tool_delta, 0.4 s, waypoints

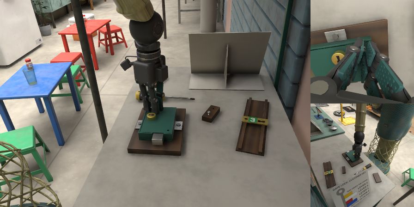R -38 416 677, -1 100 0, 58 1 82, 8. Camera 1276, -4 52 85, 100 8 0

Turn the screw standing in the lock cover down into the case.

R502507499500500416515
